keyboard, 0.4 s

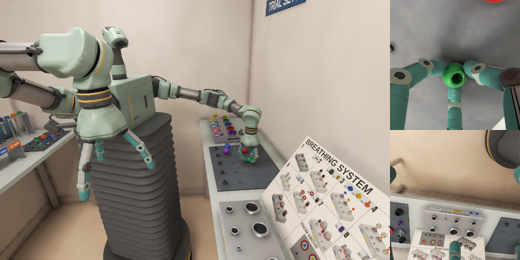R -195 246 380, 0 100 0, 31 0 95, 142, tips 0 -82 147, 71 41 147, -71 41 147. L 254 561 906, 0 100 0, 62 0 78, 25, tips 0 20 146, 18 -11 146, -18 -11 146. Base. Camera 583, -2 39 92, 100 5 0

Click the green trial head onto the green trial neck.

L> w1 x15 thumb 0 1 0 index 2 -1 1 middle -3 -1 1
